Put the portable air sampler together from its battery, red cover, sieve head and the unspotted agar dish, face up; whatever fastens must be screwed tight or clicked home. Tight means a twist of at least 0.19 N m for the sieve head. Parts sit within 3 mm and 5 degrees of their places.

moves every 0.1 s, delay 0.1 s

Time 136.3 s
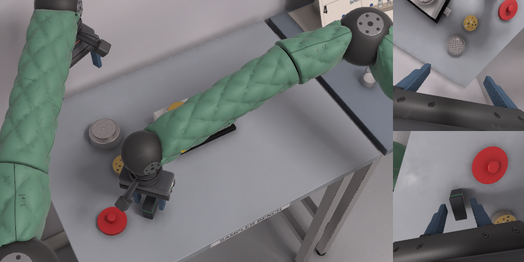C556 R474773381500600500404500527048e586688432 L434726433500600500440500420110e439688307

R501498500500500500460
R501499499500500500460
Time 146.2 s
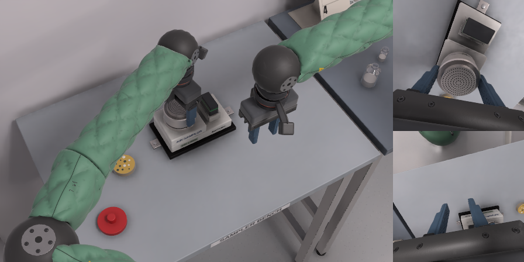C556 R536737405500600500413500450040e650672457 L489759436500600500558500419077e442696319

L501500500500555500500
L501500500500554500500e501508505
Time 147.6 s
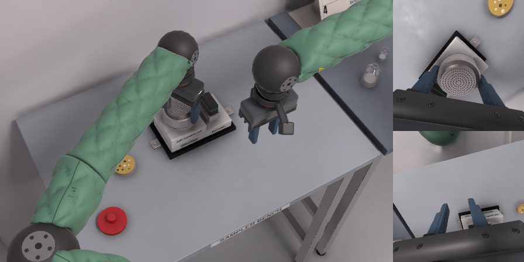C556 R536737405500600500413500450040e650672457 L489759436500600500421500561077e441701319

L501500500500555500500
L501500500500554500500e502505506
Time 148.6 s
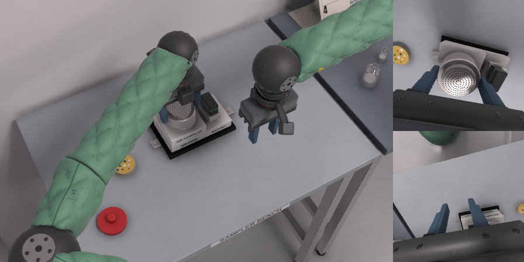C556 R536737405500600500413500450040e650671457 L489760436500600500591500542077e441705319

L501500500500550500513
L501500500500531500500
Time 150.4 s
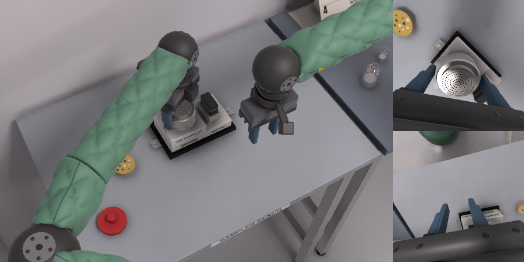C556 R536737405500600500413500450040e650672457 L489760436500600500551500586090e441704319

hold
hold
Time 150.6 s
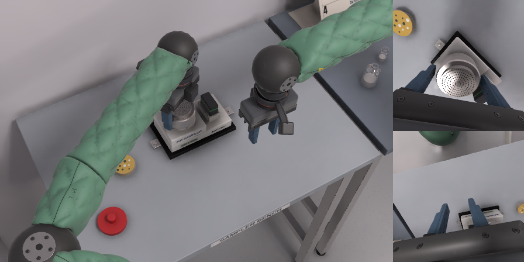C556 R536737405500600500413500450040e650672457 L489760436500600499551500586087e441704319

hold
hold
L502498499501504500500
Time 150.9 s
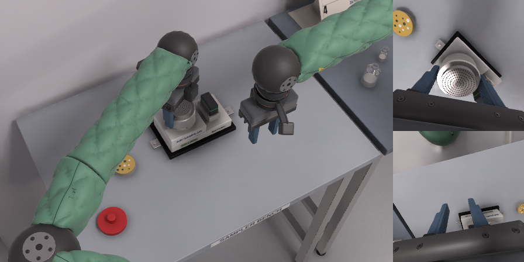C556 R536737405500600500413500450040e650672457 L489760436500600499551501586077e441704319

L502498499501522500490
L502498499500540500500e502505506
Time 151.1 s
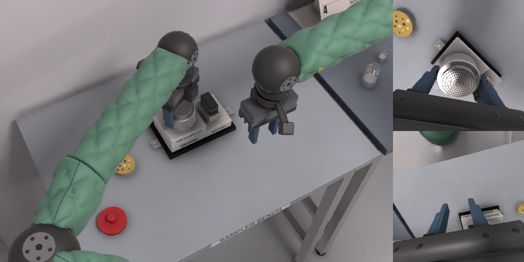C556 R536737405500600500413500450040e650672457 L489760436500600500553500585077e441704319

L502498499500549500500
L502498499500550500500e502503505
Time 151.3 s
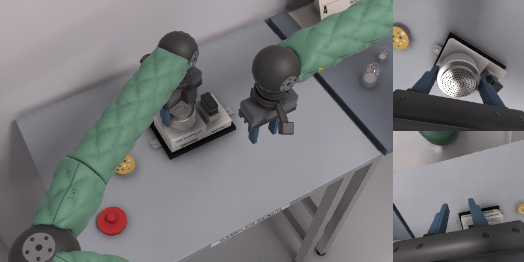C556 R536737405500600500413500450040e650672457 L489760436500600500575500567077e441704319

L502498499500541500500
L501498499500529500500
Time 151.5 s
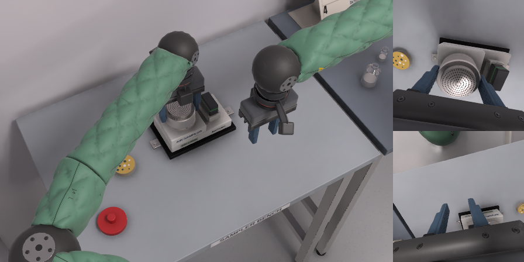C556 R536737405500600500413500450040e650672457 L489760436500600500593500536078e441704319

L501498499500518500500
L501498500500509500500
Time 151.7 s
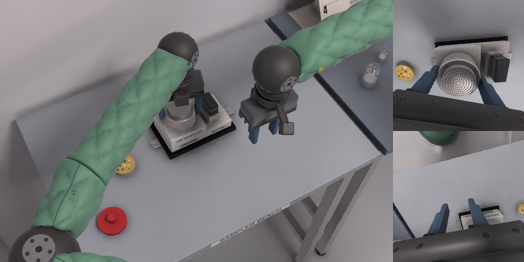C556 R536737405500600500413500450040e650672457 L489760436500600500599500517078e441705319

L501498499
hold
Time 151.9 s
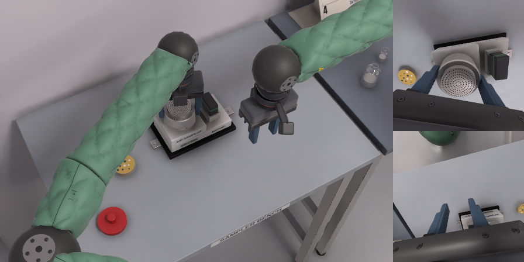C556 R536737405500600500413500450040e650672457 L489760436500600500599500512078e441705319

L501498499500503500516
hold
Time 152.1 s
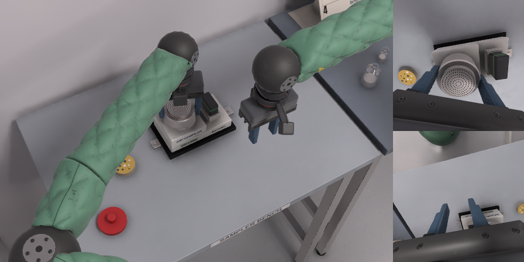C556 R536737405500600500413500450040e650672457 L489760436500600500599500512078e441705319

hold
hold
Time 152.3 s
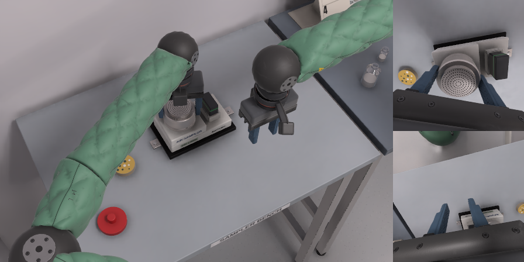C556 R536737405500600500413500450040e650672457 L489760436500600500599500511090e441705319

L502497499
L502489500
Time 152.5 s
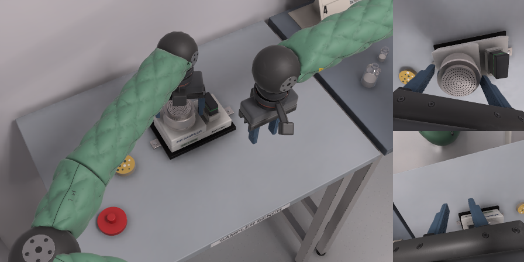C556 R536737405500600500413500450040e650672457 L489760436500600500600500510094e441705319

L500478500
L491468498500499500500
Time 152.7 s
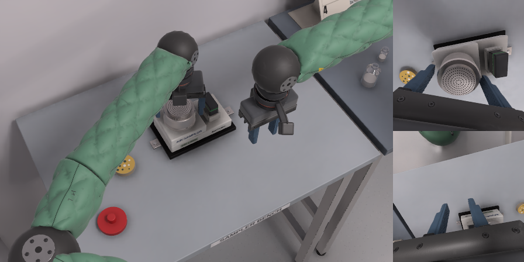C556 R536737405500600500413500450040e650672457 L489759436500600500600500509094e441704319

R500499499500500500503 L480464495500497500516e499487495
R493501496 L467467493500495500500e498487492
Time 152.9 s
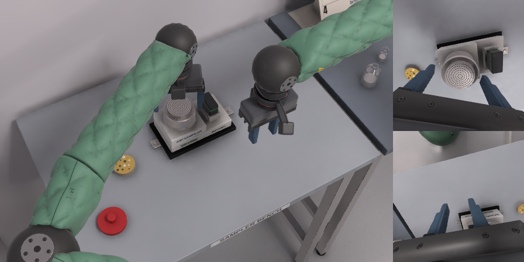C556 R536737405500600500413500450040e650672457 L487752436500600500600500510094e441702318

R484504493 L458472492500495500500e497492490
R473508489 L453476491499495500500e496497487
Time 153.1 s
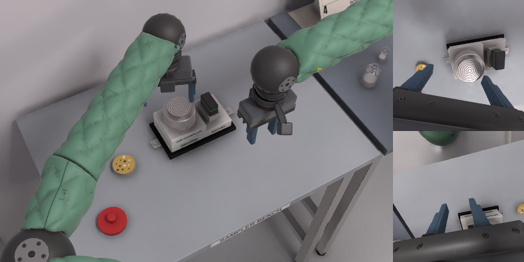C556 R534737404500600500413500450043e648672457 L480745435500600500599500514109e440698315

R464511485 L452476491500494501500e497497490
R458513483 L452477491500494501500e498495492
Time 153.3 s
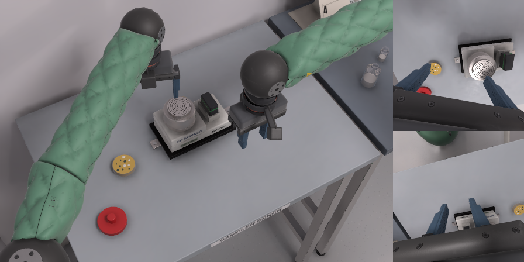C556 R529739402500600500413500450043e642672456 L470740433501600500599499517110e438697310

R456513483 L453478491500494501500e499494494
R455513482 L453477492500494500500
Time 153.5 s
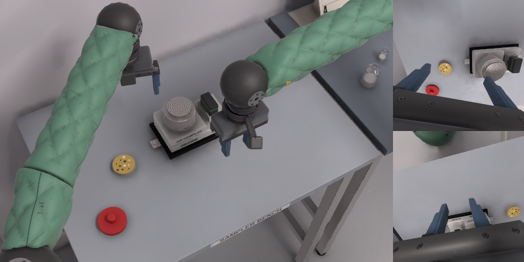C556 R519742399501600500413501450043e632674453 L459735431500600500598500522110e437695307

R456513482 L453478491500495500500
R456513482e452515482 L452479491500495501500
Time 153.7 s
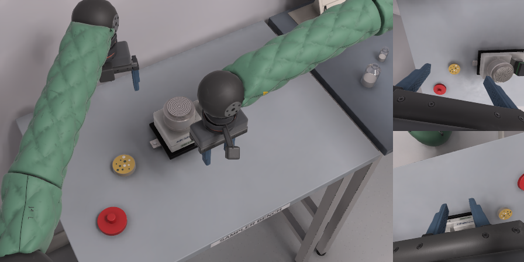C556 R509745395501600500413501451043e621676450 L448731429501600500596499526110e437694304

R455514482e452514479 L452479491500494501500
R456514482e454516478 L457481492500495501500
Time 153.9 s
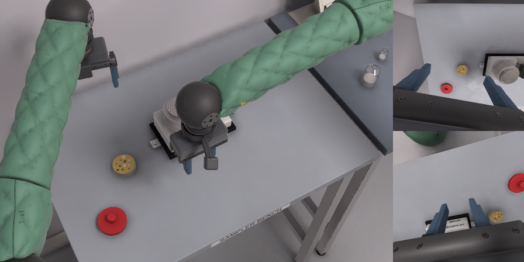C556 R499749391501600500413501451043e611678446 L437727427501600500595500530110e437693302

R456515482e454519476 L462483493500496501500
R456515483e455519474 L471487494500496501500
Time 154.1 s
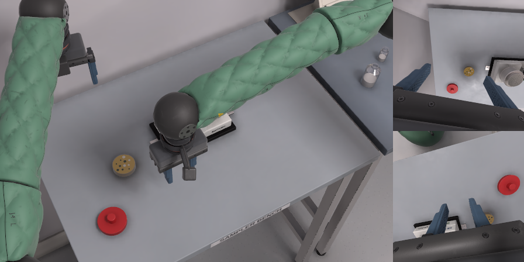C556 R489752387501600500413501450043e602680441 L427723425501600500594500534110e437691301

R457515483 L482491496
R456515482 L492494498
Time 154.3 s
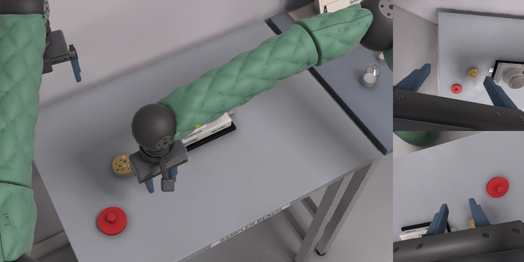C556 R479756383501600500413501451043e593683436 L420720424500600500593500536110e437690301

R457516483
R462515485
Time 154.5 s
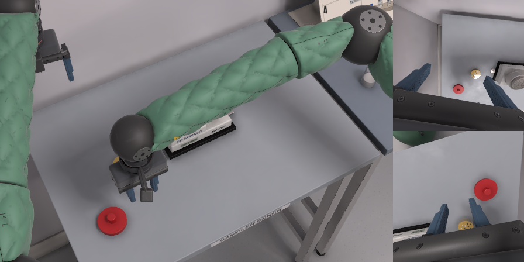C556 R468760379501600500413501450043e584687429 L417719424500600500593500537110e437690301

R467515486
R477513491
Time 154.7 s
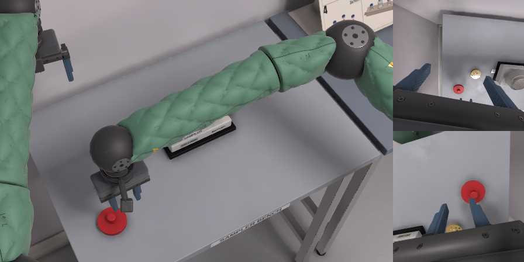C556 R460764376501600500413501450043e576690423 L417719424500600500593500537110e437690301

R487510494
R495504498
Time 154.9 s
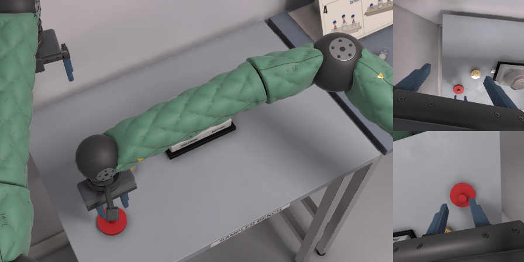C556 R454767374501600500413501450043e571693419 L417719424500600500593500537110e437690301

hold
hold
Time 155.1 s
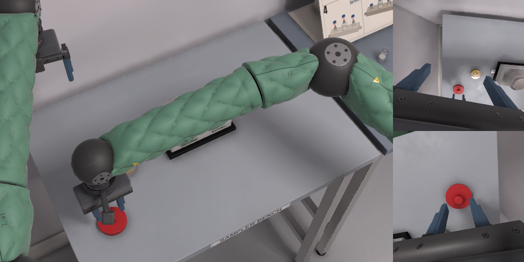C556 R452769373501600500413501450043e570695417 L417719424500600500593500537110e437690301

hold
R501506500
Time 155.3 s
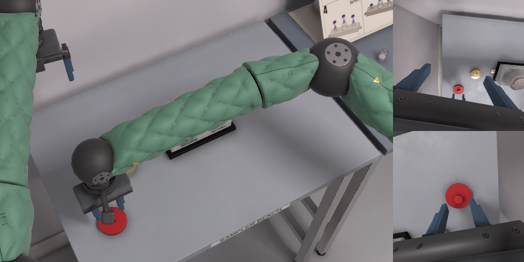C556 R452768373500600500413500450043e570694417 L417719424500600500593500537110e437690301

R501514500
R502517500
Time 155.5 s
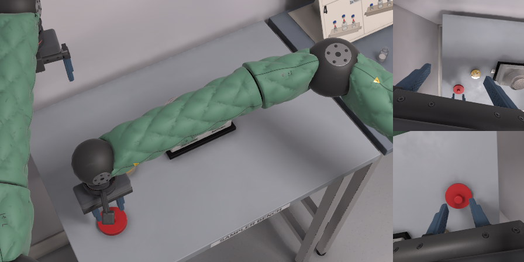C556 R452770373500600500413500450043e570695417 L417719424500600500593500537110e437690301

R502515500
R502512499
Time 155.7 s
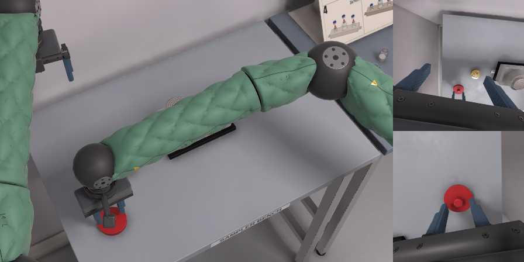C556 R452774373500600500413500450043e570697417 L417719424500600500593500537110e437690301

R501508499
R501503499 L502497499
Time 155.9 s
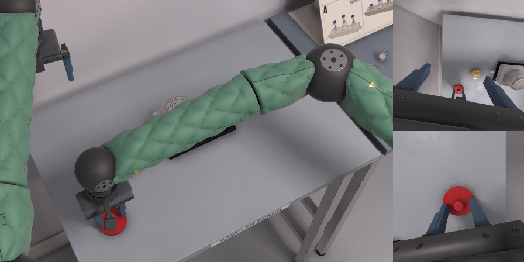C556 R452777373500600500413500450043e569699418 L417719424500600500593500537110e437690301

hold
R502498500500500500460
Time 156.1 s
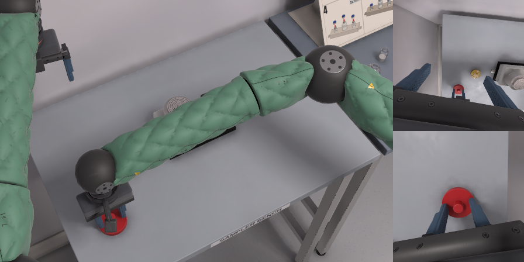C556 R452778373500600500413500450043e569700417 L417719424500600500593500537110e437690301

R502498500500500500460
R501498500500500500460
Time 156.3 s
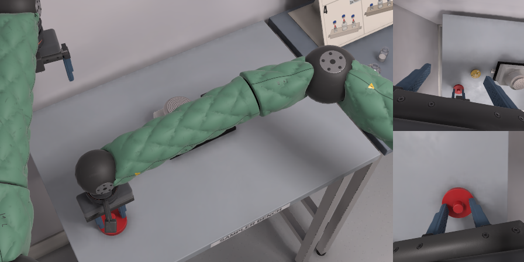C556 R452778373500600500413500450043e569700417 L417719424500600500593500537110e437690301

R501498500500500501478
R502497500
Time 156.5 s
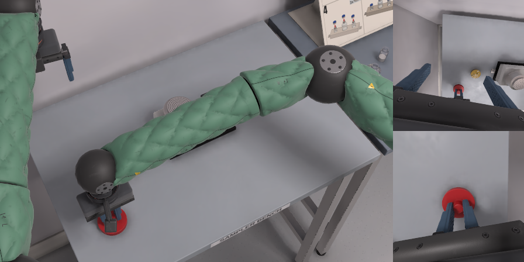C556 R452778373500600500413500450018e569700417 L417719424500600500593500537110e437690301

R503489501
R504480503
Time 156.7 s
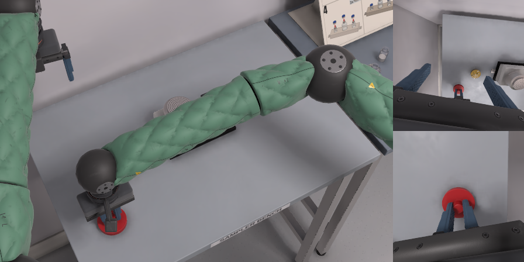C556 R452778373500600500413500450018e570700418 L417719424500600500593500537110e437690301

R509471513
R515467524
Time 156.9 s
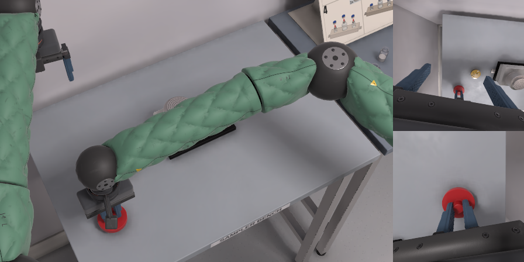C556 R453774374500600500413500450018e570698419 L417719424500600500593500537110e437690301

R521466533
R524470536500500499500e520488517
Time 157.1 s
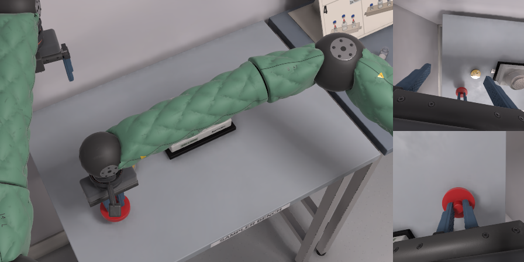C556 R455767379499600500413499450018e575694422 L417719424500600500593500537110e437690301

R525471539
R525473540
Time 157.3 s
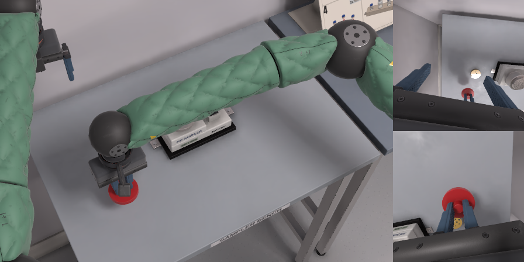C556 R460761387500600500413500450018e581690427 L417719424500600500593500537110e437690301

R526476541
R526478541
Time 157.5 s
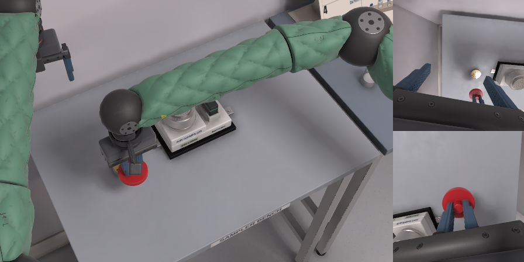C556 R466755396500600500413500450018e587686432 L417719424500600500593500537110e437690301

R527480542
R528482543
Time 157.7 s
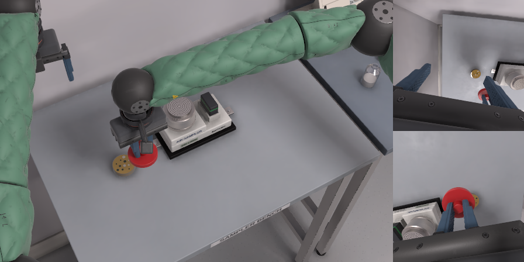C556 R471751405500600500413500450018e594684437 L417719424500600500593500537110e437690301

R528484544
R526486542e522500513
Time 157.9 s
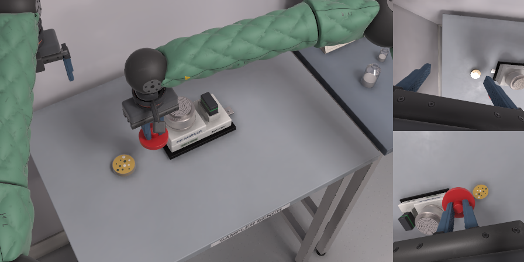C556 R477747415500600500413500450018e601683442 L417719424500600500593500537110e437690301

R525491540e520500511
R523496536
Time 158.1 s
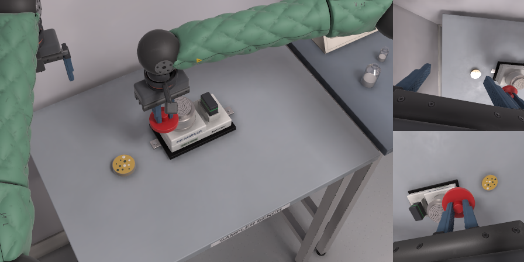C556 R482745424500600500413500450018e608682445 L417719424500600500593500537110e437690301

R516504524
R510508513
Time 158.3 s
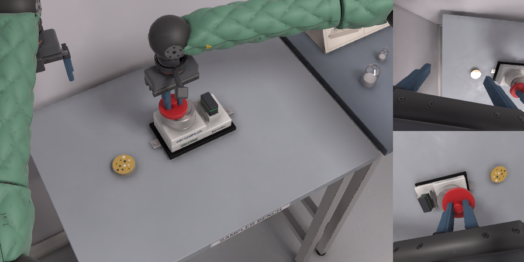C556 R487744432500600500413500450018e614681448 L417719424500600500593500537110e437690300

R505506504
R502500501
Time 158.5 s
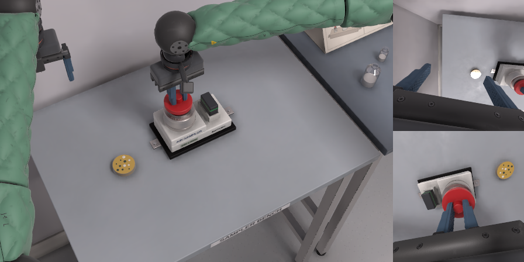C556 R489746436500600500413500450018e616682449 L417719424500600500593500537110e437690300

hold
hold
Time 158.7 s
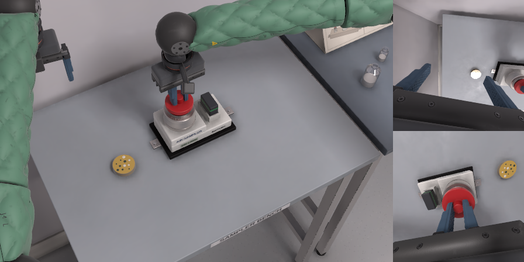C556 R489747436500600500413500450018e616683450 L417719424500600500593500537110e437690300

R502502499
R502505499
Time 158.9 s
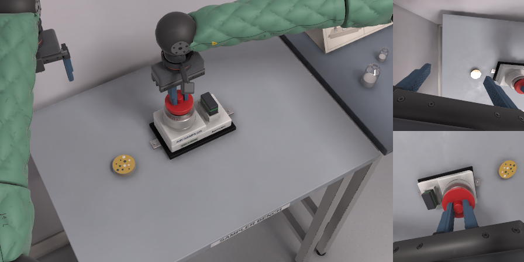C556 R489746436500600500413500450018e616683450 L417719423500600500593500537110e437690300

R501506499
R501505499
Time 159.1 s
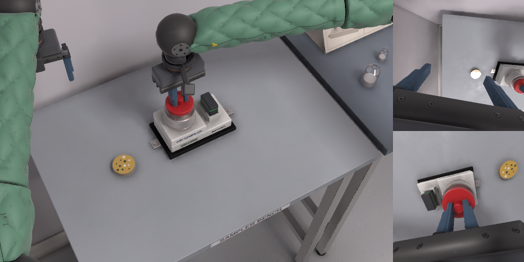C556 R490748436500600500413500450018e616683450 L417719424500600500593500537110e437690300

R501506499
R502507499
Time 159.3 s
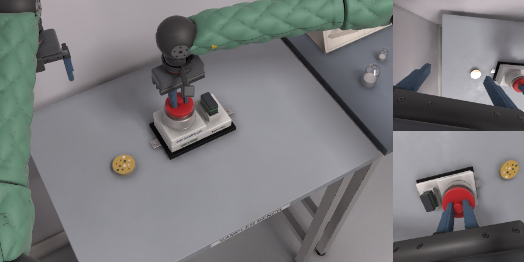C556 R489749436500600500413500450018e616684450 L417719424500600500593500537110e437690300

R502508499
R502510500
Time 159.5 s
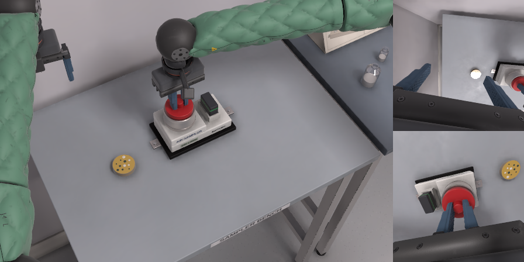C556 R489751436500600500413500450018e616685450 L417719424500600500593500537110e437690300

R501514500
R501516500
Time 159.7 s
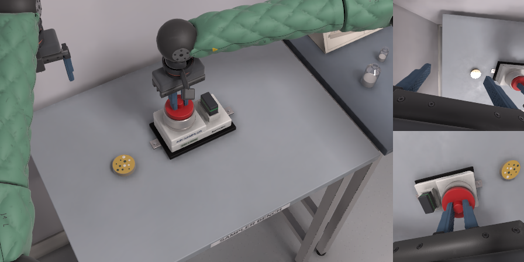C556 R489751436500600500413500450018e616685450 L418719423500600500593500537110e437690300

R502517500
L500500501500499500500
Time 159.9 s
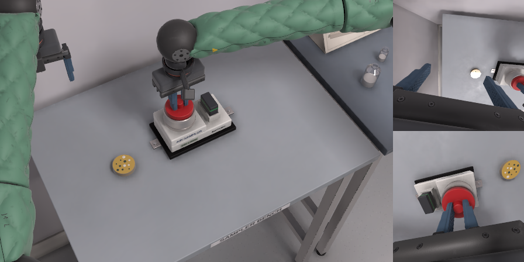C556 R489751436500600501413500451019e615686450 L418719423500600500593500537110e437690301

hold
hold
